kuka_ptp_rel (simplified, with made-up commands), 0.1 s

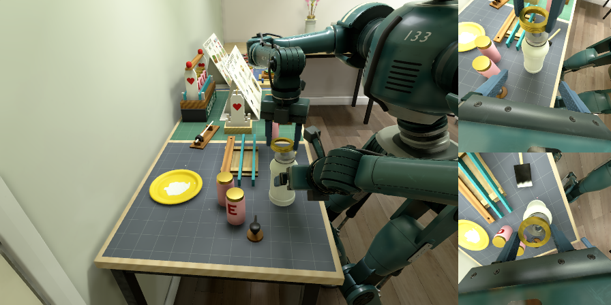R joints 83 18 -82 109 85 -97 -149, 369 -4 949, 1 1 -100, -86 51 0, 61. L joints 100 62 -122 121 -55 34 111, 362 117 910, -2 -72 -69, -99 12 -10, 104. Torso joints 378. Base. Camera 586 569 1316, -11 -83 -54, -99 16 -5

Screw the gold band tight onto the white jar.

R: GRIP(51.0)
L: PTP_REL {A1 -6.30, A2 -0.75, A3 3.29, A4 -1.93, A5 4.89, A6 -1.79, A7 -6.05}
